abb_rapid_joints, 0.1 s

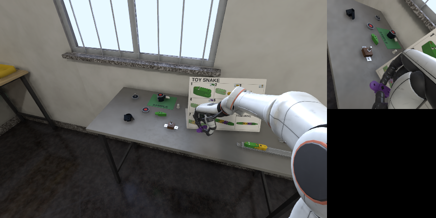R joints -11 12 108 26 41 -72, 610 202 93, -1 -2 -100, 68 73 -2, 6, tips 25 46 154, 25 83 157, 9 64 89, -15 60 80, -31 59 73. Torso joints 360. Base. Camera 21 188 678, 73 28 -63, 36 -93 0
MoveAbsJ [-11.2,11.8,108.2,26.0,40.7,-72.4], vmax, fine, tool0;
g_MoveTo 6.1;
Set_thumb [24.6,46.0,154.4];
Set_index [25.5,82.9,156.5];
Set_middle [9.2,63.7,89.1];
Set_ring [-14.6,60.2,80.0];
Set_little [-31.1,59.4,72.6];
Set_torso [359.7];
Set_base [0.0,0.0,0.0];

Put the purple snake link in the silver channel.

MoveAbsJ [-6.5,11.1,108.4,22.6,41.1,-69.3], vmax, fine, tool0;
g_MoveTo 0.0;
Set_thumb [25.4,52.4,151.7];
Set_index [26.6,75.5,153.2];
Set_middle [9.3,63.1,89.4];
Set_ring [-14.9,60.6,79.5];
Set_little [-30.5,59.3,72.6];
Set_base [0.1,-0.1,0.0];
